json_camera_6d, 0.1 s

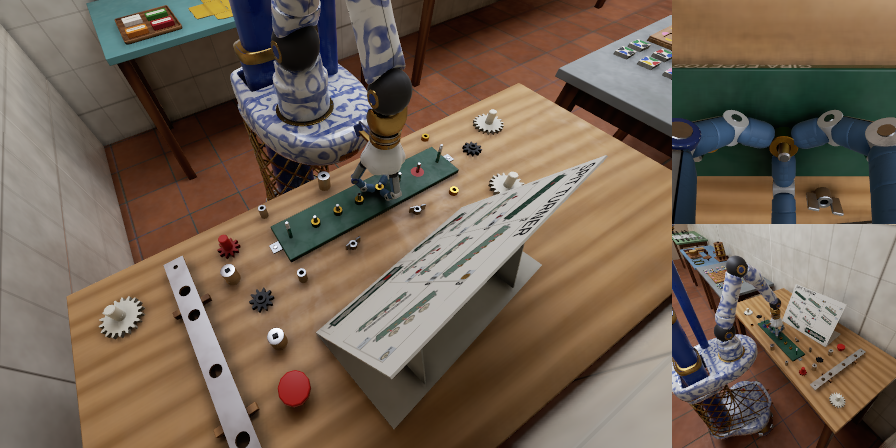R 101 -78 737, 5 57 82, 100 -5 -2, 15, tips 0 -16 132, 14 7 132, -13 7 132. Base. Camera 1423, -5 -57 -82
{"arm": {"position": [0.101, -0.078, 0.737], "rotation": [-0.025, -0.823, 0.567, 0.999, -0.047, -0.024], "gripper": 0.015, "thumb": [0.000, -0.016, 0.132], "index": [0.014, 0.007, 0.132], "middle": [-0.013, 0.007, 0.132]}, "base": [0.000, 0.000, 0.000]}

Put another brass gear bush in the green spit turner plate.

{"arm": {"position": [0.101, -0.075, 0.742], "rotation": [-0.025, -0.823, 0.568, 0.999, -0.047, -0.025], "gripper": 0.000, "thumb": [0.000, -0.014, 0.131], "index": [0.009, 0.004, 0.128], "middle": [-0.007, 0.004, 0.129]}, "base": [0.000, 0.000, 0.000]}
